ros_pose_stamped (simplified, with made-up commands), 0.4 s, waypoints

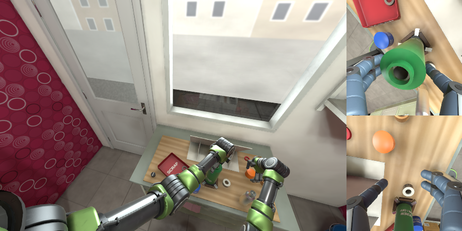R 514 -471 164, 0 0 -100, -100 -9 0, 62, tips 0 -40 145, 12 39 147, -12 39 147. L 518 -238 203, -15 21 -97, 56 -79 -25, 72, tips 0 45 145, 12 -44 147, -12 -43 146. Base. Camera 119 3 982, 75 6 -66, 8 -100 0
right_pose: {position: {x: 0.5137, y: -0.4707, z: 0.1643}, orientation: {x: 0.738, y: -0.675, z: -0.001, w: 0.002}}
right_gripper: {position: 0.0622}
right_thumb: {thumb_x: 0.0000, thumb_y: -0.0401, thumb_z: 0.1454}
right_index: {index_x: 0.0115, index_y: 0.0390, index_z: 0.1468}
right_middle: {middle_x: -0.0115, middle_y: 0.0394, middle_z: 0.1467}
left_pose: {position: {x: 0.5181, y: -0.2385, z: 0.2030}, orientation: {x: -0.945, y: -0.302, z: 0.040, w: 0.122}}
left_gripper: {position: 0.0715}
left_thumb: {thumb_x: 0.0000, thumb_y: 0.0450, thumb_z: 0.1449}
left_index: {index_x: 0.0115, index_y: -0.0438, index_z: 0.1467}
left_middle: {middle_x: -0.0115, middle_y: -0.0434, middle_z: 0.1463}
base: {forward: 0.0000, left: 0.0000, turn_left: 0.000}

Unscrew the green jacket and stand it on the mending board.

right_pose: {position: {x: 0.5137, y: -0.4708, z: 0.1643}, orientation: {x: 0.738, y: -0.675, z: -0.001, w: 0.002}}
right_gripper: {position: 0.0629}
right_thumb: {thumb_x: 0.0000, thumb_y: -0.0396, thumb_z: 0.1454}
right_index: {index_x: 0.0115, index_y: 0.0398, index_z: 0.1467}
right_middle: {middle_x: -0.0115, middle_y: 0.0401, middle_z: 0.1467}
left_pose: {position: {x: 0.5186, y: -0.2398, z: 0.2061}, orientation: {x: -0.973, y: -0.191, z: 0.025, w: 0.127}}
left_gripper: {position: 0.0802}
left_thumb: {thumb_x: 0.0000, thumb_y: 0.0498, thumb_z: 0.1450}
left_index: {index_x: 0.0115, index_y: -0.0496, index_z: 0.1469}
left_middle: {middle_x: -0.0115, middle_y: -0.0493, middle_z: 0.1465}
base: {forward: 0.0001, left: 0.0001, turn_left: 0.001}
